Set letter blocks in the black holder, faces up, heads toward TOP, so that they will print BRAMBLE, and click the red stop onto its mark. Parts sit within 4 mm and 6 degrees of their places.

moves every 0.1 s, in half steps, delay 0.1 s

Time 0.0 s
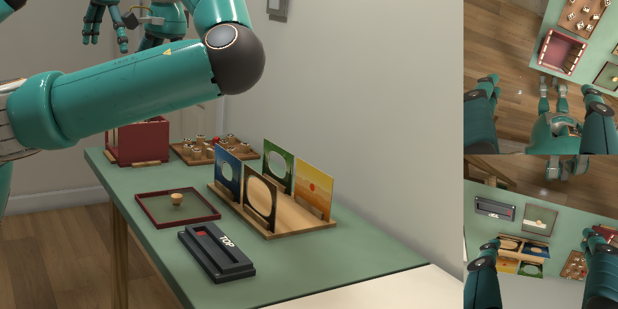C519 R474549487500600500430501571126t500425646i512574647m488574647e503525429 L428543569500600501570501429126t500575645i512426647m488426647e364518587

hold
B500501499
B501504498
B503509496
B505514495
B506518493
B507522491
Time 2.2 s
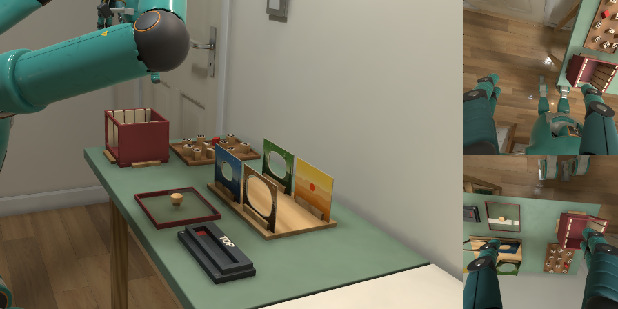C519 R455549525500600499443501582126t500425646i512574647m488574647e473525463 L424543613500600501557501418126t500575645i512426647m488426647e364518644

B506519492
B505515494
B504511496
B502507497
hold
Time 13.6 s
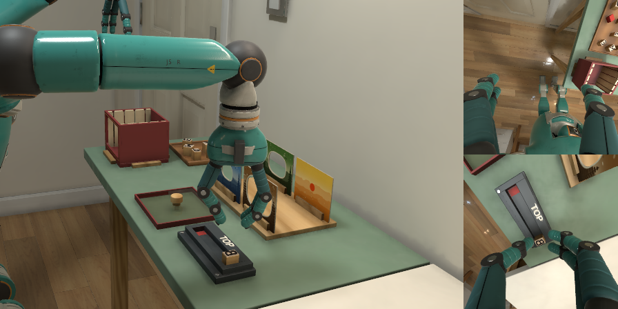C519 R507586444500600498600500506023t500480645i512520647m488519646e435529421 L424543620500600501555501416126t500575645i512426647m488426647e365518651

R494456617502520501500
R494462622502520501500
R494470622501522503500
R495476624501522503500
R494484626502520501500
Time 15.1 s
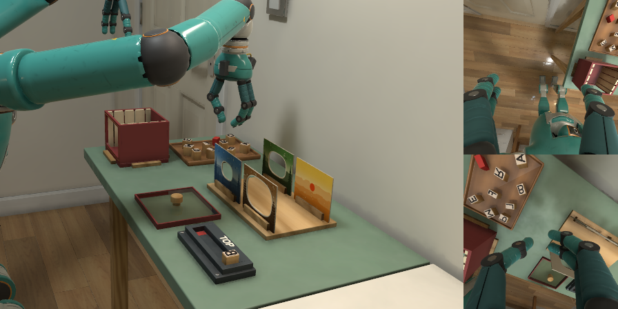C519 R503578545499600499585500448023t500480645i512520647m488519646e474534476 L424543620500600501555501416126t500575645i512426647m488426647e365518651

R494542617503520499500e502520603
R495552615503520499500e495526604
R495554606501520498500e487524602
R498552580501514498500
R498540551501508498500
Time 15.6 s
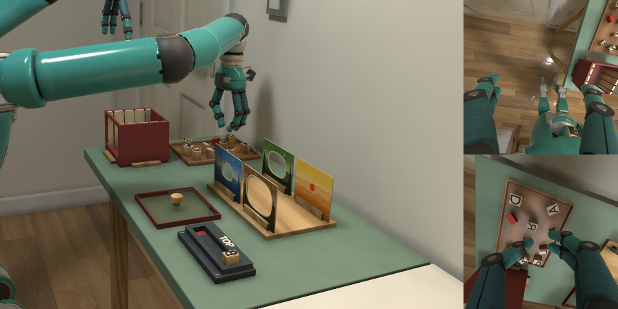C519 R501591576499600499574500433023t500480645i512520647m488519646e473539506 L424543621500600501555501416126t500575645i512426647m488426647e365518651

R499522522
R502508505
hold
hold
R497510496
R496522495
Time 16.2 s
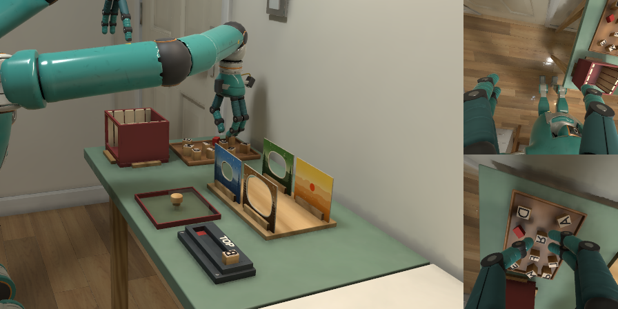C519 R502595581500600500572500431023t500480645i512520647m488519646e472542513 L424543620500600501555501416126t500575645i512426647m488426647e365518651

R497526496
R500524500
R500518500
R500512500
hold
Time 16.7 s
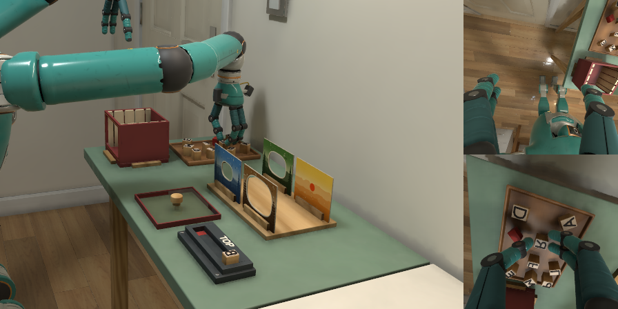C519 R501601580500600500572500431023t500480645i512520647m488519646e472545512 L424543620500600501555501416126t500575645i512426647m488426647e365518651

hold
hold
Rt500505500i500495500m500496500
hold
Ri500495500m500496500
Rt500501499i500499499m500499499
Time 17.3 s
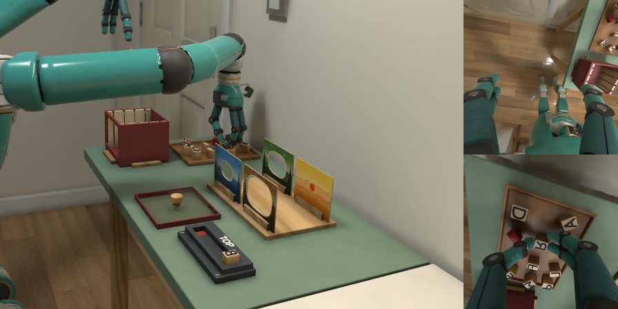C519 R501602580500600500572500431018t500483646i512517647m488518647e472546512 L424543620500600501555501416126t500575645i512426647m488426647e365518651

Rt500503498i500499499m500497499
hold
R500492500t500504499i500498500m500495499
R500476500
R500454487500494500500
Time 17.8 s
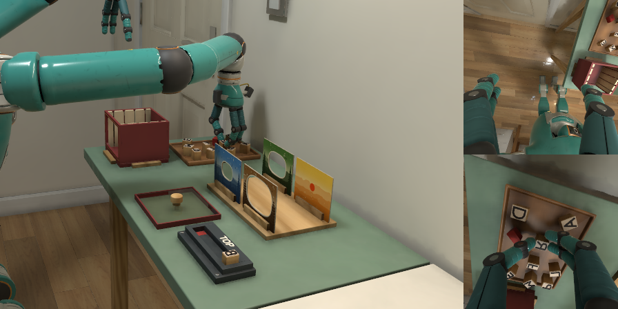C519 R501601580500600500572500431016t500484645i512514646m488518647e472545512 L424543620500600501555501416126t500575645i512426647m488426647e365518651

R499434463500484500500
R501426435500474500500e511458433 Le500500500
R502430411500466500500e509458410
R503440397500464500500
R502444390499464502500
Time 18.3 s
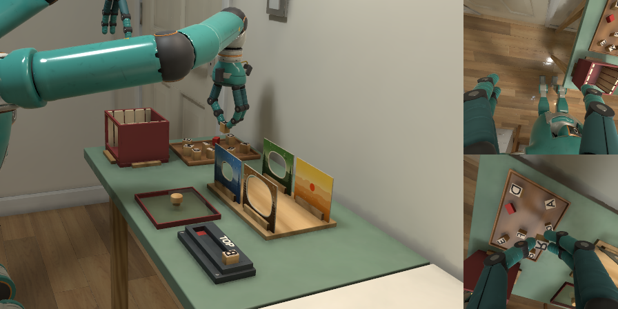C519 R501584567500600500584500445015t500484645i512513646m488518647e474536498 L424543620500600501555501416126t500575645i512426647m488426647e365518651

R502452386499462502500
R503462384499462502500
R502472381499464502500
R503478379500462500500
R504486378500462500500e465490400
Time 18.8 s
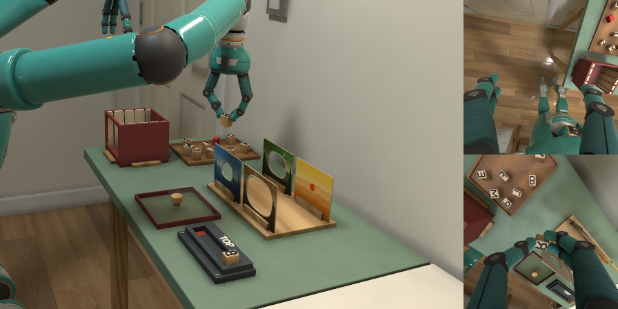C519 R502572535500600501598500478015t500484645i512513646m488518647e472533469 L424543620500600501555501416126t500575645i512426647m488426647e365519651

R504492378497464501500
R502496377497462501500
R502502377500462500500
R502508377500462500500
R502512377498462499500
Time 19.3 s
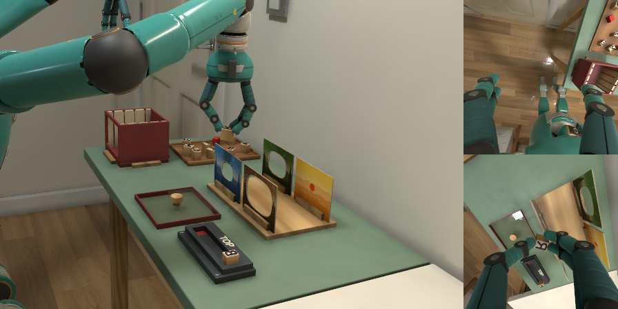C519 R502570501500600501599500514015t500484645i512513646m488518647e460531443 L424543620500600501555501416126t500575645i512426647m488426647e365519651

R504518378498462499500
R503526379499462502500
R503534379499462502500
R503540384498462499500
R503548388498462499500e448496466
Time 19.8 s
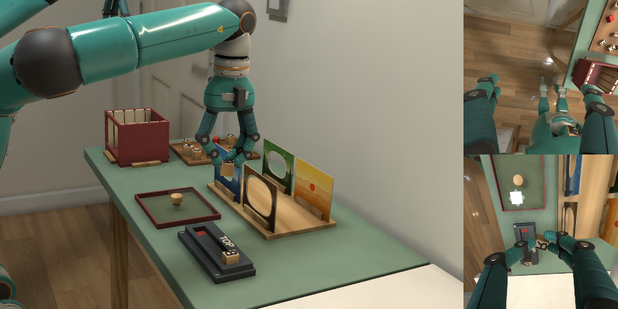C519 R503576467500600500588500548015t500484645i512513646m488518647e442529425 L424543620500600501555501416126t500575645i512426647m488426647e365519651

R504556391500462500500e456502472
R502554406500468500500m500494498
R501548435498480499500
R501532464499488497500
R500514487
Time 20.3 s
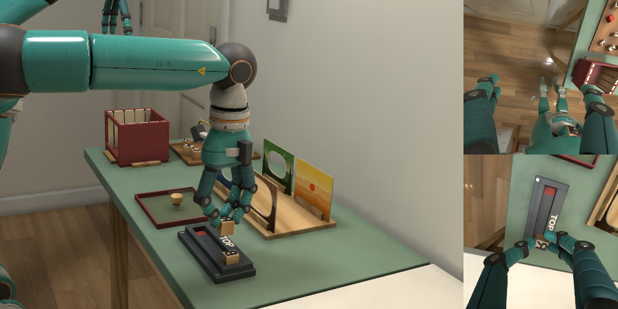C519 R503590441500600500570500572015t500484645i512513646m488517647e432529419 L424543620500600501555501416126t500575645i512426647m488426647e365519651

hold
hold
hold
R497512501497500496500
R497524501497498494500
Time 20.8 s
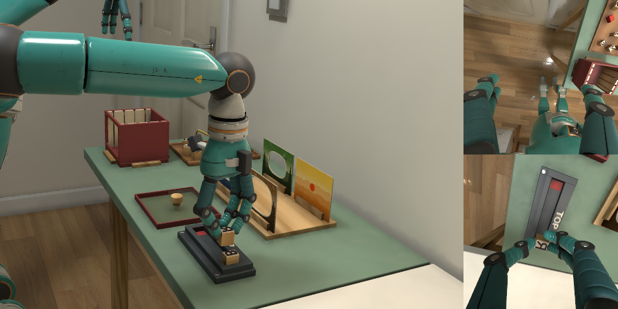C519 R503592439501600500568499574015t500484645i512513646m488517647e431529419 L424543620500600501555501416126t500575645i512426647m488426647e365519651

R498528499
R500524500
R500520500
R501514498
R502508496
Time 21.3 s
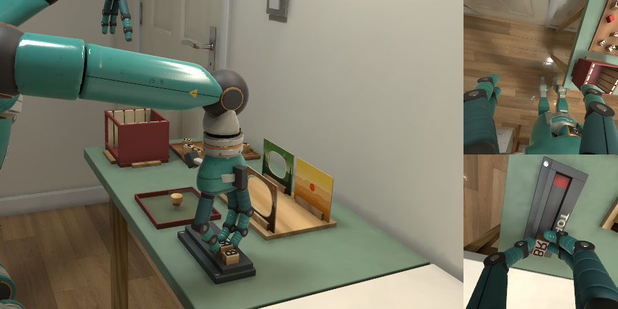C519 R503599439503600499567499574015t500484645i512513646m488517647e431529418 L424543620500600501555501416126t500575645i512426647m488426647e365519651

R502504496
hold
hold
hold
Rt500501500m500497499
Rt500501500m500499500
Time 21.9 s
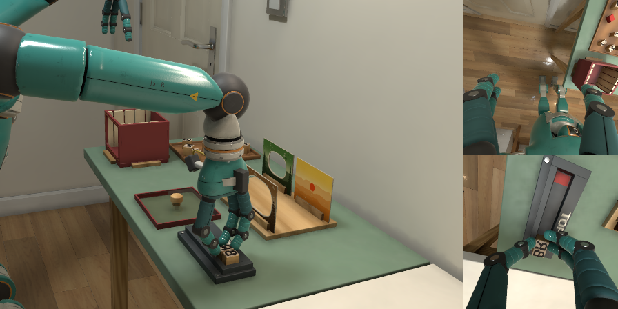C519 R503599439503600499567499574015t500484645i512513646m488517647e431529418 L424543620500600501555501416126t500575645i512426647m488426647e365519651

Rt500499500i500502500m500502500
Rt500497500i500503500m500503500
Rt500496500i500505500m500504500
hold
Rt500497500i500505501m500501500
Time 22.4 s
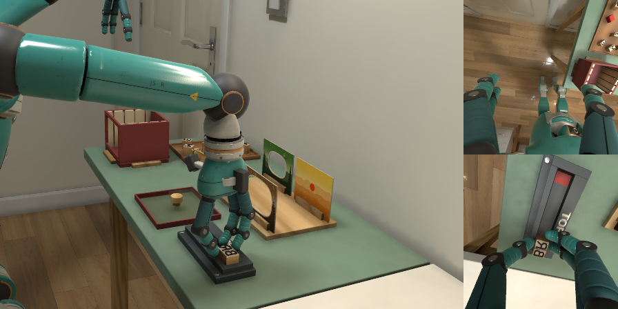C519 R503599439503600499567499574022t500480646i512516646m488521647e431529418 L424543620500600501555501416126t500575645i512426647m488426647e365519651

hold
R500492500
R500476500i500502500
R502456522500488500500
R505436564500464500500
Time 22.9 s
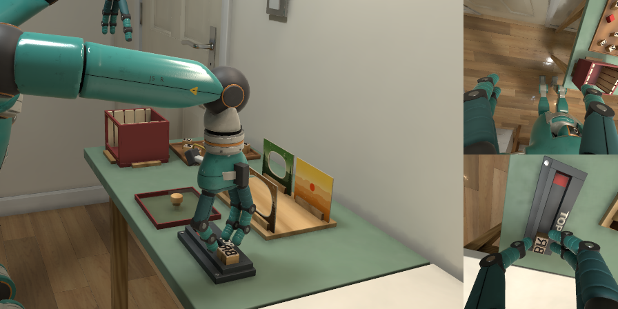C519 R503596439503600499566499575026t500478646i512520647m488522647e430528418 L424543620500600501555501416126t500575645i512426647m488426647e365519651

R507432597500448500500
R509438611500444500500
R510448617499444502500
R509458620499444502500
R509466623499444502500
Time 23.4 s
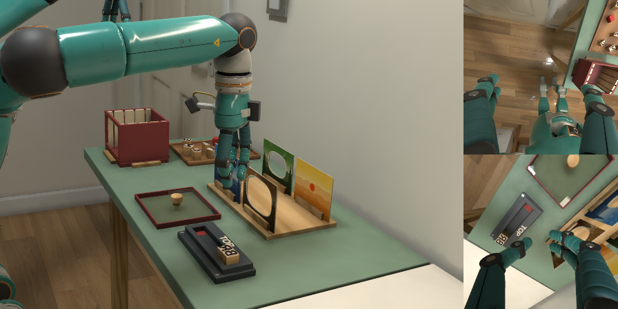C519 R506579467503600500523499597027t500478646i512521647m488521647e441529424 L424543620500600501555501416126t500575645i512426647m488426647e365519651

R508474625502444501500
R510482626502444501500e565506569
R510488626499444502500e564502579
R509494627498446499500e561502589
R509502627500446500500e555508593
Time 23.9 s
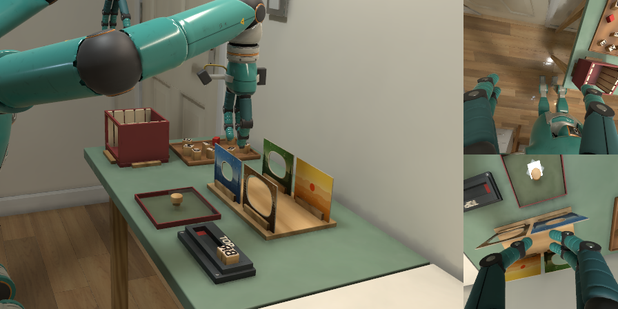C519 R509574506501600501464500593027t500478646i512521647m488521647e463532448 L424543620500600501555501416126t500575645i512426647m488426647e365518651

R508504625500444500500e548506598
R510510626500444500500
R509516627500444500500
R508524625501446498500
R508532622501446498500
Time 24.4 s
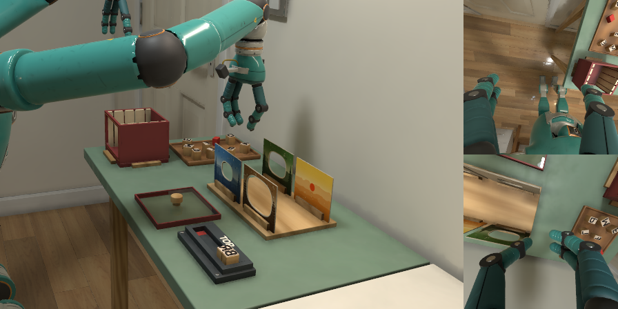C519 R511577541499600501421499562027t500478646i512521647m488521647e474535478 L424543621500600501555501416126t500575645i512426647m488426647e365518651

R509540618499444497500
R509548616499444497500e498520619
R508556613499444497500e485520617
R507556597501454498500
R505550566501470498500
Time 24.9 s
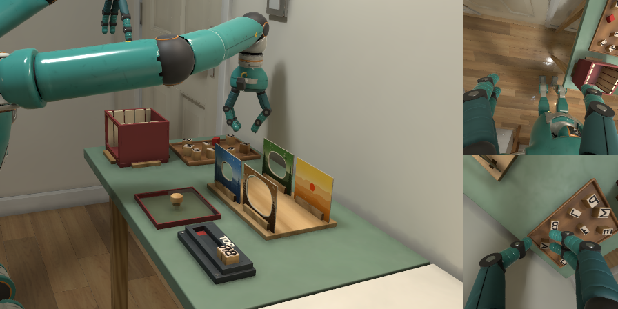C519 R513589569499600500402499518027t500478646i512521647m488521647e474540505 L424543620500600501555501416126t500575645i512426647m488426647e365518651

R506536535501484498500
R504516514501494498500
hold
hold
R499510497
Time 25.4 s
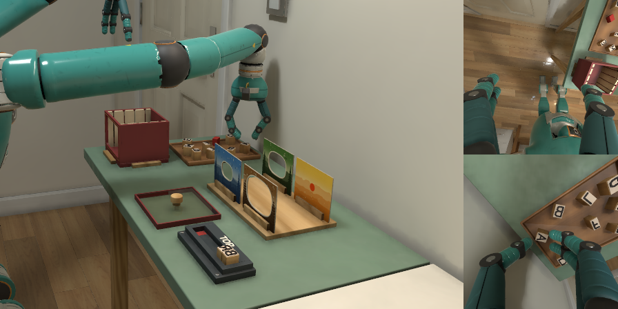C519 R514596576500600500400500508027t500478646i512521647m488521647e470544516 L424543620500600501555501416126t500575645i512426647m488426647e365518651

R497520496
R499524497
R500522500
R500516500
R500510500
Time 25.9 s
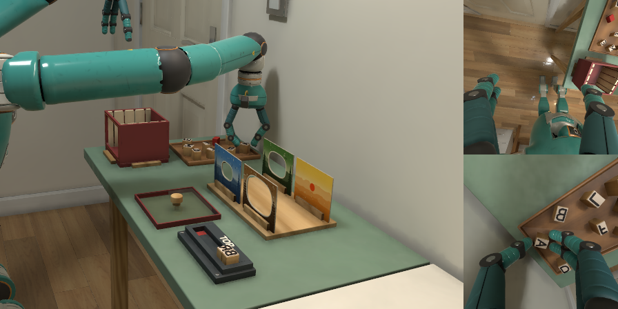C519 R514601576500600500400500508027t500478646i512521647m488521647e471547515 L424543620500600501555501416126t500575645i512426647m488426647e365518651

R500506500
hold
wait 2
Rt500505500i500495500m500494500
hold
Rt500505500i500495500m500494500
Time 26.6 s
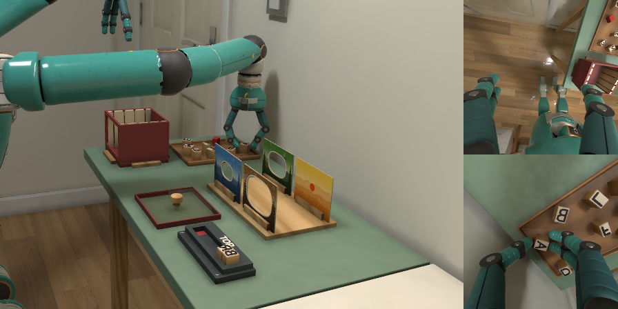C519 R514602576500600500400500508025t500479646i512520647m488521647e471547515 L424543620500600501555501416126t500575645i512426647m488426647e365518651

Rt500502500i500498500m500498500
Rt500503498i500498499m500497498
Rt500504498m500496498
R500490500t500505498i500497499m500495498
R500476500t500504499
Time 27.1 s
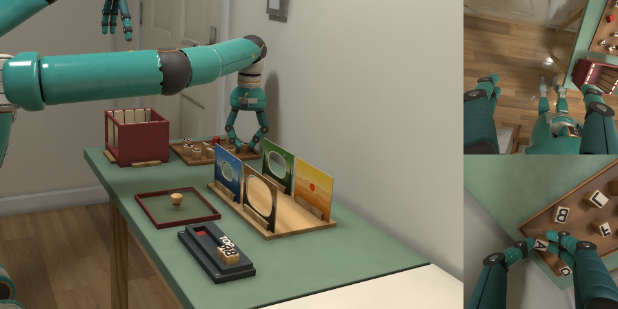C519 R514602576500600500400500508017t500483645i512515646m488517647e471547515 L424543620500600501555501416126t500575645i512426647m488426647e365518651

R499454486500510500500
R495432459500526500500m500494499
R495420429500540500500e517456421
R492424405500552500500e515456399
R489434392501556503500e509466389
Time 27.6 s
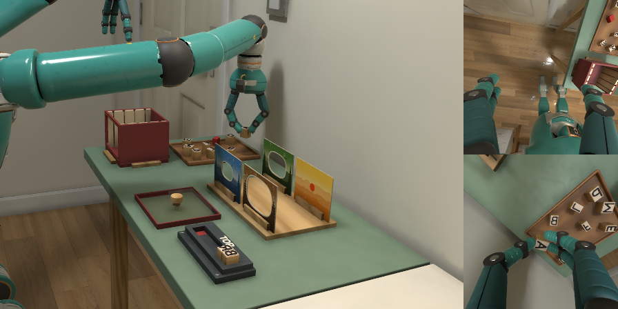C519 R513587567501600500403501526015t500484645i512513645m488517647e474540505 L424543621500600501555501416126t500575645i512426647m488426647e365518651

R490444383501558503500e503474388
R489452381499558502500e493478390
R489462376499558502500e483482387
R489474376501558503500e477490390
R489482372501558503500e469488393
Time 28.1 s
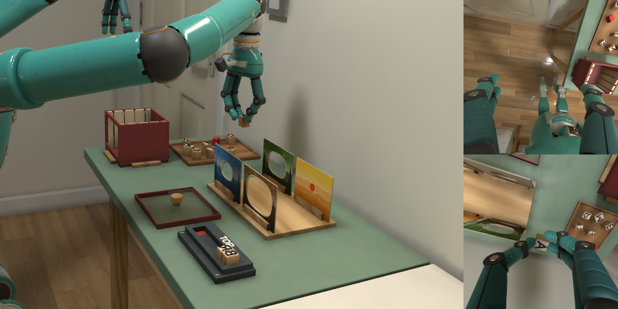C519 R510573536501600500431501572015t500484645i512513645m488517647e473532473 L424543620500600501555501416126t500575645i512426647m488426647e365519651

R489490372499558502500
R488496374499558502500
R488504374499558502500
R489510372499558502500
R491516373499556502500
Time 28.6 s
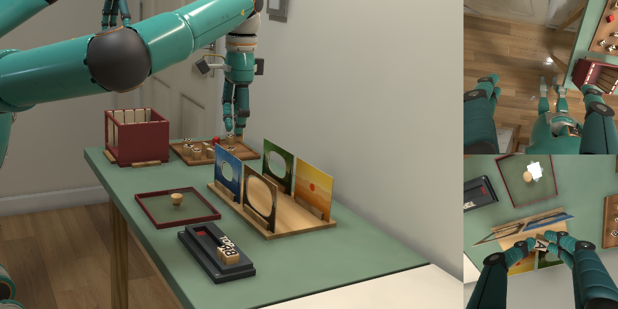C519 R506570500501600500481500598015t500484645i512513645m488517647e461531444 L424543620500600501555501416126t500575645i512426647m488426647e365518651

R490522374499556502500
R489532376500558500500
R489540381500556500500
R490550383500556500500e437500453
R490558386500558500500e443500463
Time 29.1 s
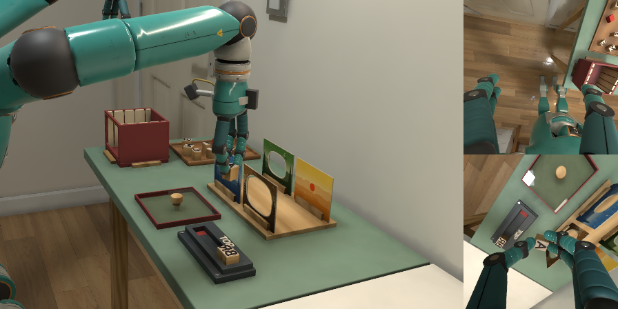C519 R503578465500600500535500594015t500484645i512513645m488517647e441529424 L424543620500600501555501416126t500575645i512426647m488426647e365518651

R492558405500548500500
R495550434500532500500
R497534462500516500500
R499516486500506500500
hold
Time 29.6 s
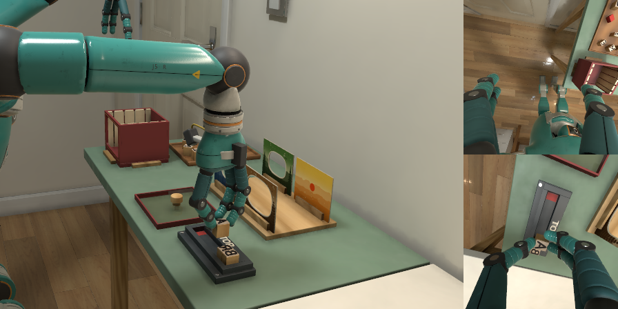C519 R501591443500600500567500574015t500484645i512513645m488517647e431529418 L424543620500600501555501416126t500575645i512426647m488426647e365519651

hold
hold
R499512502499498497500
R499524502498498495500
R500528500
